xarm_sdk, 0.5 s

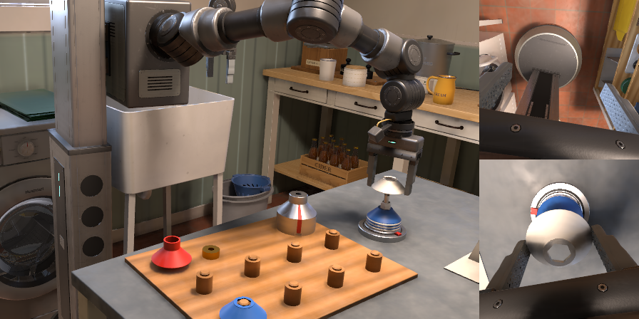R 394 -672 120, 0 0 -100, -41 91 0, 77. L 316 -17 263, 0 0 -100, 0 -100 0, 110. Base. Camera -537 -1473 536, 52 80 -30, 85 -53 6
right.set_servo_cartesian([393.8, -672.1, 120.0, -179.8, -0.1, -156.0])
right.set_gripper_position(591)
left.set_servo_cartesian([316.0, -17.2, 262.7, -180.0, 0.0, 0.0])
left.set_gripper_position(850)
base.move(0.0, 0.0, 0.0)

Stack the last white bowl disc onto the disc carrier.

right.set_servo_cartesian([393.9, -672.6, 67.2, -179.8, 0.0, -156.0])
right.set_gripper_position(546)
left.set_servo_cartesian([316.1, -17.3, 262.7, -180.0, 0.0, 0.0])
base.move(-0.1, 0.2, 0.0)
